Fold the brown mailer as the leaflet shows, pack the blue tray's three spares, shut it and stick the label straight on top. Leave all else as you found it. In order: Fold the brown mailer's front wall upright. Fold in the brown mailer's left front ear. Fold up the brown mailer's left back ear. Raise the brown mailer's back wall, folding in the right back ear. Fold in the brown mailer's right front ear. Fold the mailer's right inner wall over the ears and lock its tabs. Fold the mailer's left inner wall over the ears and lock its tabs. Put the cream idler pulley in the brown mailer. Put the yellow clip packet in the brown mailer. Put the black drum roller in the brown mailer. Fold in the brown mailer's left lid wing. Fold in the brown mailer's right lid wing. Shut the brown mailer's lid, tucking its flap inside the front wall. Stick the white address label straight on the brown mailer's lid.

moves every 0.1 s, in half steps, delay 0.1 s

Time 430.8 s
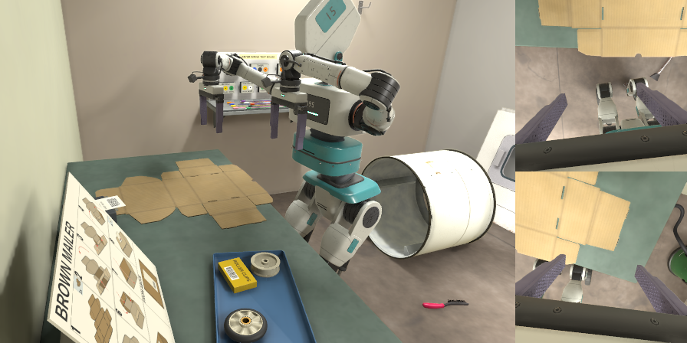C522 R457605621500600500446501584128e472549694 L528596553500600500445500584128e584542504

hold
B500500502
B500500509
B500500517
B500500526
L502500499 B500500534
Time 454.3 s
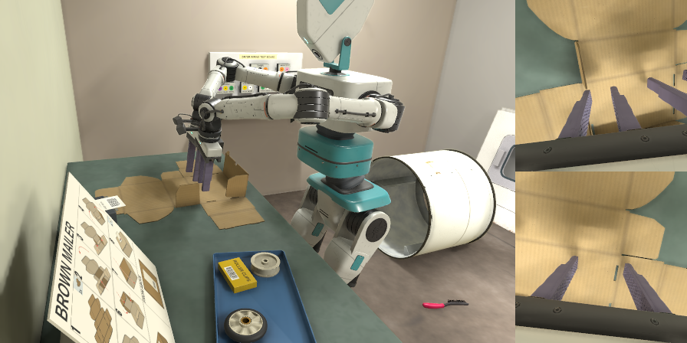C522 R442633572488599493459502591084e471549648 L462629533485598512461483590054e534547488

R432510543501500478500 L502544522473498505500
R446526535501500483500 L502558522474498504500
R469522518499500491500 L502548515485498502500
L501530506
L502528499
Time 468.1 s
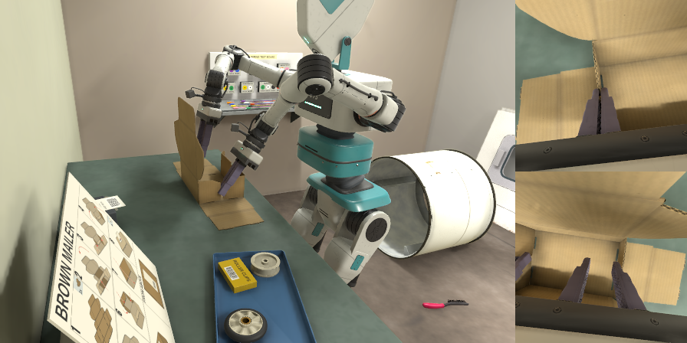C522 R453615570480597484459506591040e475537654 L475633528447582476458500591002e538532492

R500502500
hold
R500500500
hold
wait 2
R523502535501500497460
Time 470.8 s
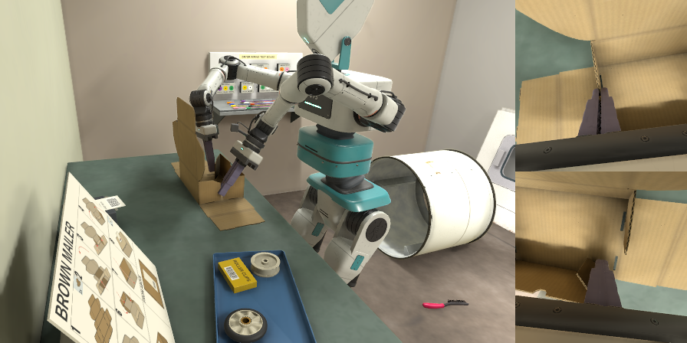C522 R465634577517598493460513591000e472547651 L475633528448582476458500591002e538532492

L500512500
R501502502
R495502503
R462504514488500500500
R428508531479502503500
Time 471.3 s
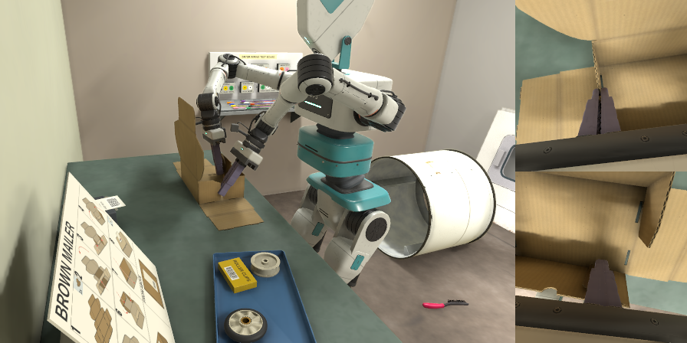C522 R470635575517599498461509592000e471546647 L475633528448582476459500591002e538531492

R433508556477502512500
R453502570478502518500
R462482569477504512500
R458464562475504501500
R457458561475502497500
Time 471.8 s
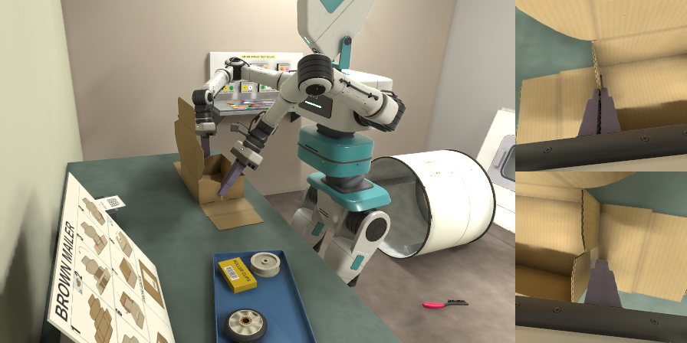C522 R454633592508596474462527588000e481552678 L475633528448582476459500591002e538531492

R456462563475502494500
R457468565475502494500
R459472564476502496500
R470482548482502497500 L502512499503500501500
R482492529489502497500 L502512499507500503500
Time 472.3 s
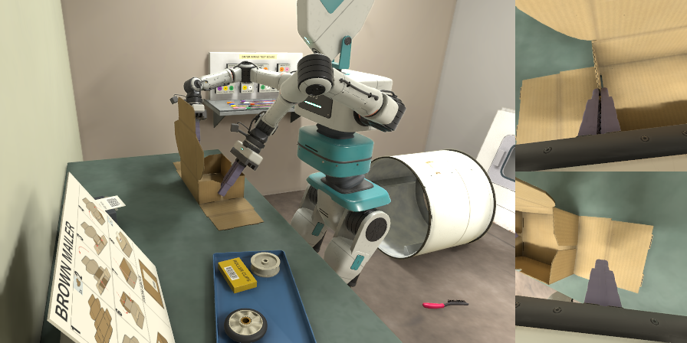C522 R443624609511587452465549580000e492557692 L475633528448582476459500591002e538532491

R488492519493502497500 L501512497509500504500
R488494519495500499500 L501512497509500504500
R486494520493500500500 L501512497508500502500e506506487
R487494517492500498500e504516507 L502512499508500502500
R487494517493500497500e505534504 L502512499508500502500e504510491
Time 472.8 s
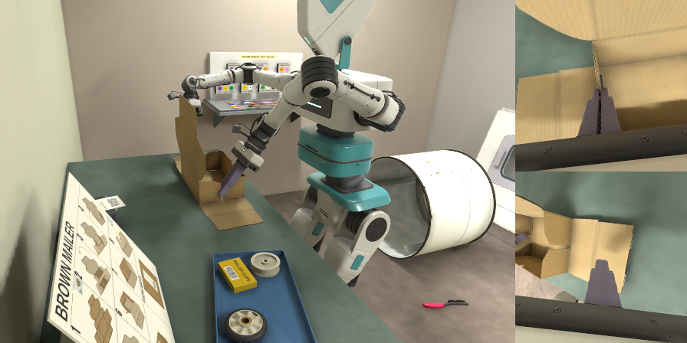C522 R440622615512583445466555576000e493558694 L475633527445582481459493591002e540532488

R489496516495500499500e504544502 L502512499508500502500e505512485
R489496516495502499500e505544501 L502512499508500502500
R489494513495502499500e503546498 L502512499507500503500
R488494512496500500500e502542496 L502512499505500501500
R489494513496500500500e503546493 L502512499505500501500
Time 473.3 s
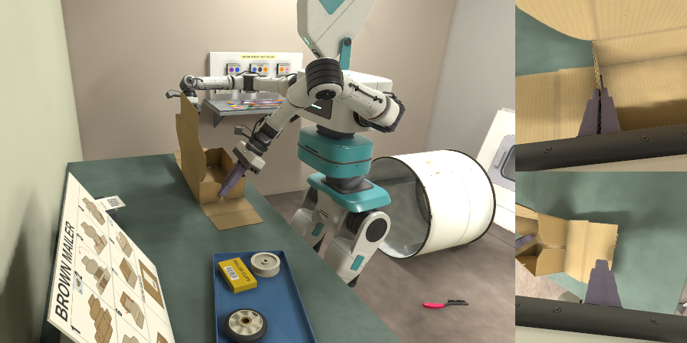C522 R437620620513579440468560573000e494571694 L476633527443581486459486590002e542533483

R489494513495500499500e501548490 L502512499507500503500
R490496515495502499500e500546488 L500512500508500502500
R489492513495502499500e499550482 L500512500508500502500
R489494516495500499500e496554474
R492504507492500498500e496558470 L502512499511500503500
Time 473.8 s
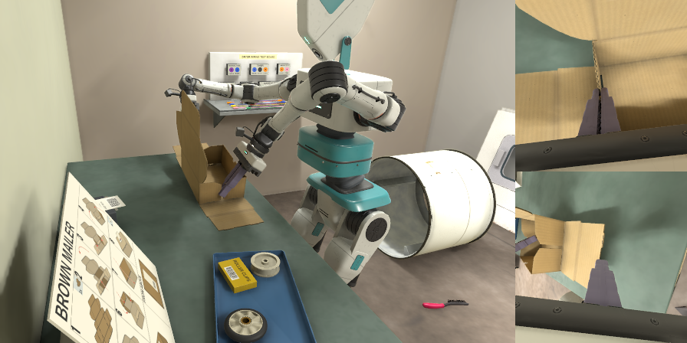C522 R435618623513576437469564570000e494582691 L476633527441580490459481589002e544534481

R503516489487500494500e501564467 L503512498521500508500e533548443
R516520460488500496500e507556473 L502512496521500508500e535556442
R528516430 Le516534472
R528498430
R519472454499500498500
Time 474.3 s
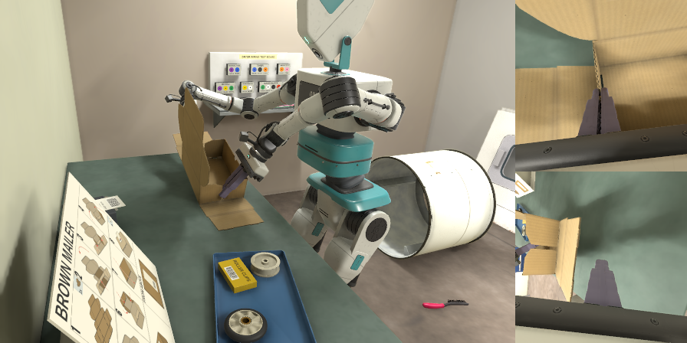C522 R437621616515570430471570565000e495597684 L476633526437578499460469586002e550541471

R510454471 L499512503496500498500
R509450476 L499510505486500492500
R510456471 L497512507478500490500
R515468463501498497500 L498512508475500489500
R518484456505496497500 L499512505474500488500e456480563
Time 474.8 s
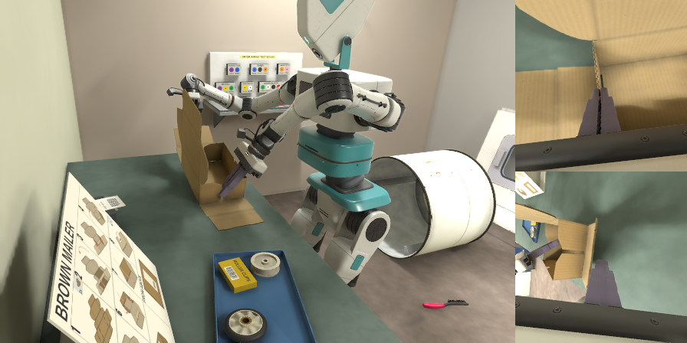C522 R442611606516570430471571565000e493596682 L476633527441580491459479589002e546538477

R519502454509496499500 L499512505472500489500
R511528468512496500540 L500512504478500490500
R500560493513494499540
R500556493514494501540
R514522468514496501540
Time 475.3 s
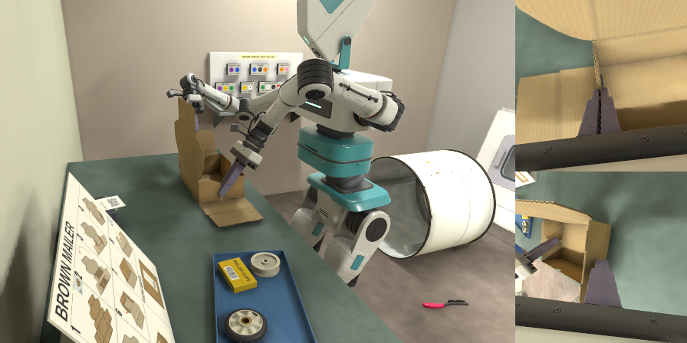C522 R445617598520577439469564571000e489597676 L475633528448582476458500591002e538534490

R524500446513496499540
R526504435512496497540
R526510435514496501523e474494457
R524506439520498507500e471476466
R524510446525500511500e469474460
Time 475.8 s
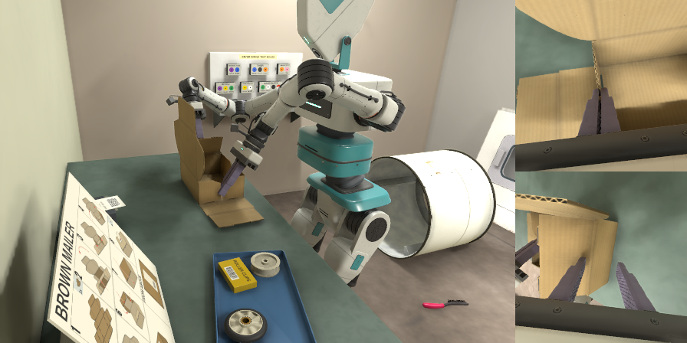C522 R452619584521585452466553578056e481594665 L475633528447582477458499591002e538534489

R518522459531500512500e472476456
R511526475532500514491e473470458
R503522489532500514500e476468463
R497524499532500514489e479470466
R496534505531500512500e484472473 L499512503
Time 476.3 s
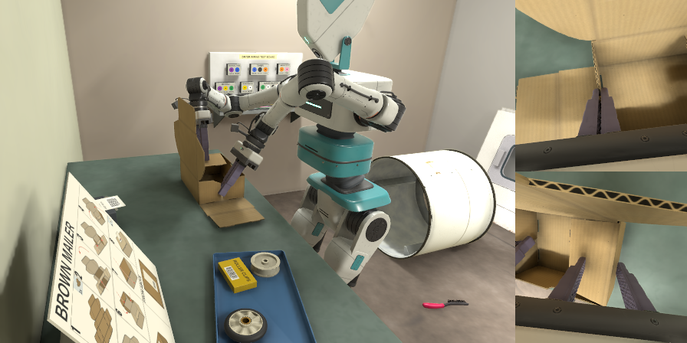C522 R455623576511596476461526588057e475588656 L475633528448582476458500591002e538534489

R493538509526500512482e488474479
R494542510521500508500e492480486
R495542508515500505496e496490493
R495534508508500502500
R497522507503502501466
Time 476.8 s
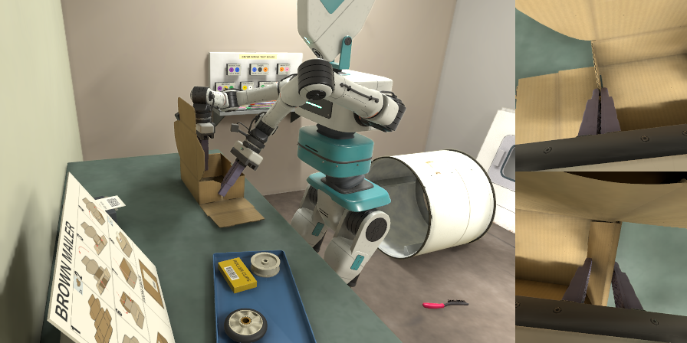C522 R454633578500600499459501591034e472582650 L475633528448582476458500591002e538534489

R497512507
R495508508
R494508510
R494508513
hold
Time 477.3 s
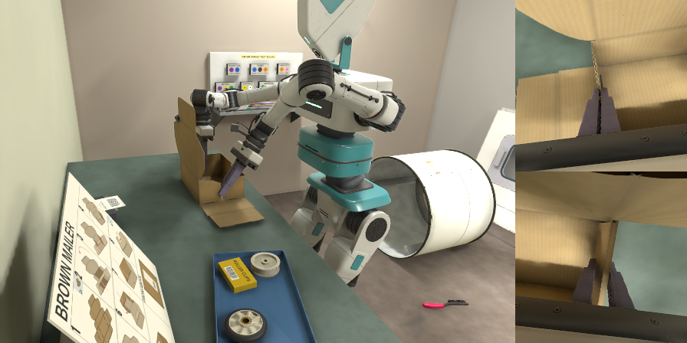C522 R453634580500600497459502591014e473582653 L475633528448582476458500591002e538534489

R498508501
R498508501
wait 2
R498518501502502499506
R498530501
R498546501
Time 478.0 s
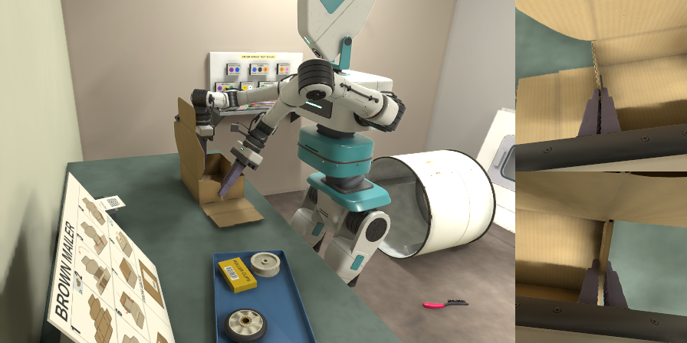C522 R453634581499600500459500591008e473581652 L475633528448582476458500591002e538534490

R498558501
R501548502
hold
hold
R501528502
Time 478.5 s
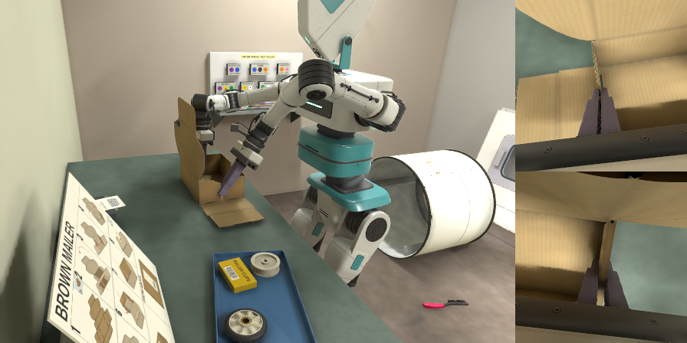C522 R453638581498600500459500591010e473583652 L475633528448582476458500591002e538534490

hold
hold
R498520501501502497490 L499506498
R497514499 L498502497500500500528
R496512500 L496500498
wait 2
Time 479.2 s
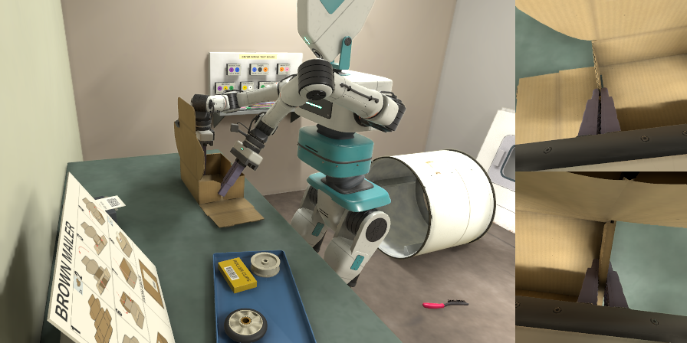C522 R452638580498600499459500591009e473583652 L475633527448582476458500591002e538534489

L500500500
hold
L497496499502502499500
L496468498513504495500
L497436495525506492470
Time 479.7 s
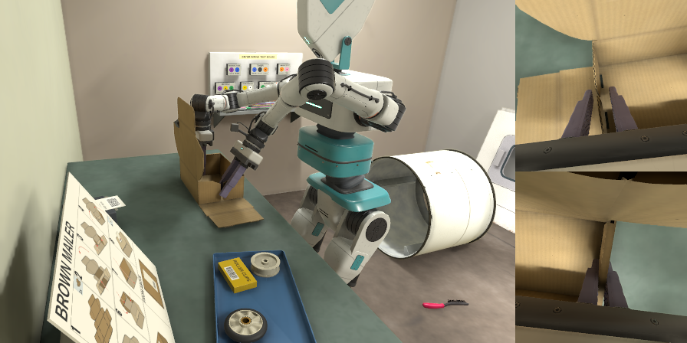C522 R452638580499600499459500591009e473583652 L475632527448582477459500591030e538534489

L498428489532508490500e574470433
L503438482533510489500
L515458463533510489500
L530482440532508490500
L535498430532508490500
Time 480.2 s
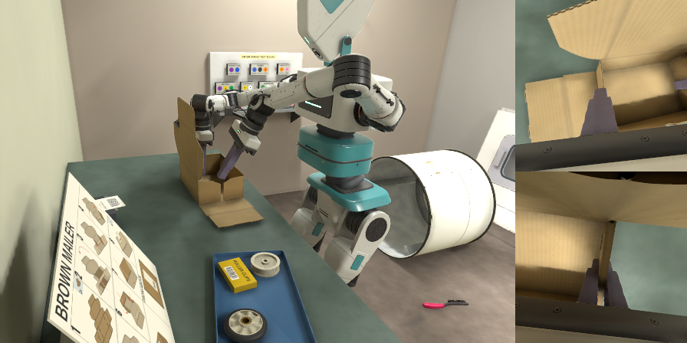C522 R452638580499600499459500591009e473583652 L478616521455589508465474590000e564532466

L534504428533510489500
L532508425532510490500
R499512503500502496500 L534508424532508490500
R499512503490500492500 L536508425531508489500e554546477
R499512503481500488500 L535508426531510489500e540538485
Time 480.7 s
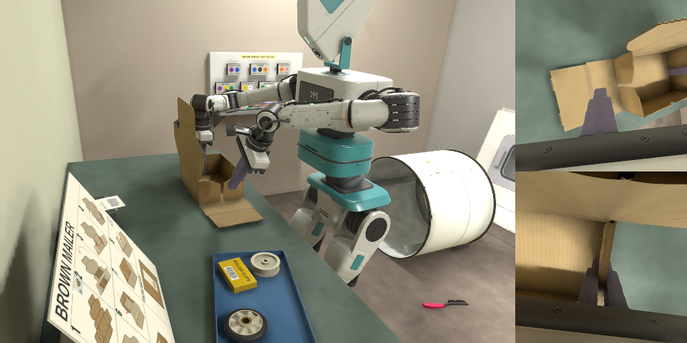C522 R452638580499600499459501591009e473583652 L487616502463586536468452582000e582547454

R499512503476500487500 L533506427532510490500e524540490
R499512503475500485500 L530508433530510491500e509534495
R501512502476500487500 L514516468524506497500e496528498
R500512500478500487500 L493522511518502503500e493522500
R500512500488502491500 L475522552e479510503
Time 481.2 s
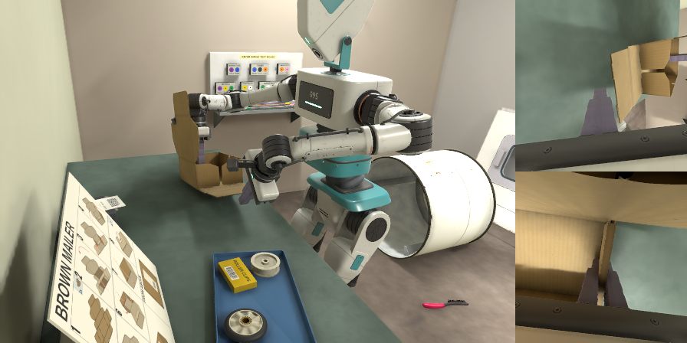C522 R452638581510596475460527588009e478586665 L495619486472573563471431566000e587558452

L466512576503500501500e471502506
L471486561e475492505
L484462535e490482503
R500512500510500501500 L489452525
R502512499522500506500 L487454524
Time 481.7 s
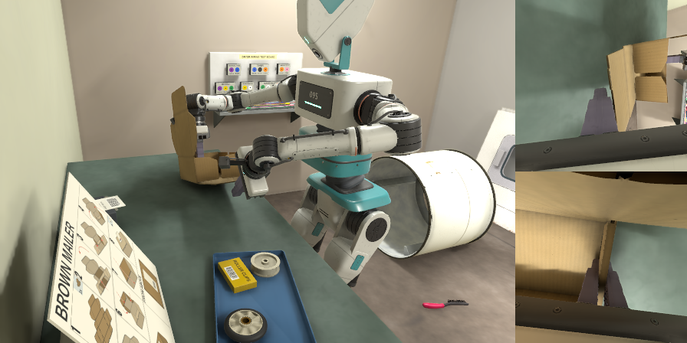C522 R452638581511595472461530587009e478586665 L489615500471571565471429565000e582555453

R502512499528500509500 L485462533
R500514500528500509500 L481474542
R501514502528500509500 L478494546495500499500
R501514502526502508500 L480514540490500494540
R501512502516502504500 L490544518487500494540e469490511
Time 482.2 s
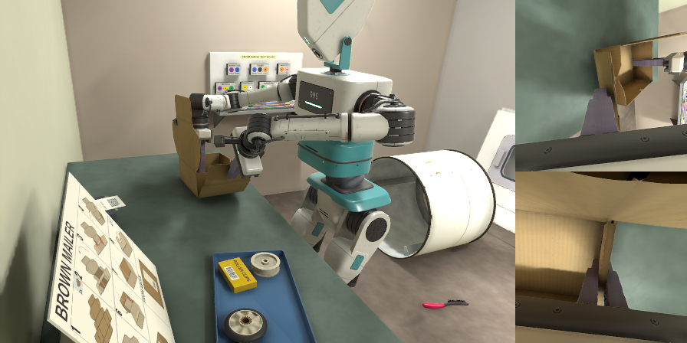C522 R452638580502600492459508591009e474584656 L485609509472572563471431566000e577552454

L498564501488500496540e481500507
L493542516488500496540
L482508544488500496540
L471500561490500494540
L472510566490500494521
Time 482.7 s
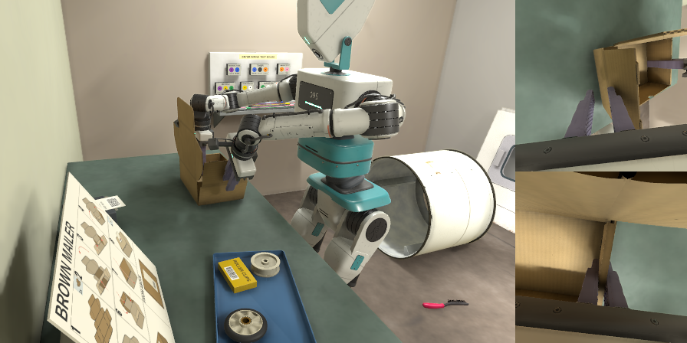C522 R452638580499600499459500591009e473583652 L482618515475580554468440574036e569549458

L471510561484500493500e436466545
L475508559479502492500e432456557
R501512502 L479514550472502489500
L487526533467500485491
R502512499501500497500 L491526517466500486500
